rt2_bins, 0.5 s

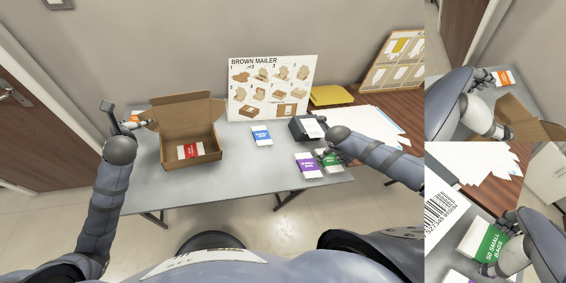R 419 -554 22, 0 0 -100, 7 -100 0, 65, tips 16 5 125, 21 85 125, 4 85 125, -13 85 122, -28 84 110. L 543 220 204, 82 -34 -47, -24 -94 25, 88, tips 15 5 124, 21 -99 126, 4 -98 125, -12 -99 122, -28 -97 106. Base. Head -6 54. Camera 123 -8 627, 59 -6 -81, -11 -99 0

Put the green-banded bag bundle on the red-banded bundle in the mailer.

0 137 190 152 128 128 190 125 127 129 127 127 127 128 128 127 128 129 127 128 128 126 128 128 128 128 128 128 128 20 128 128 128 128 128 128 128 128 128 128 128 128 128 128 128 128 128 128 128 128
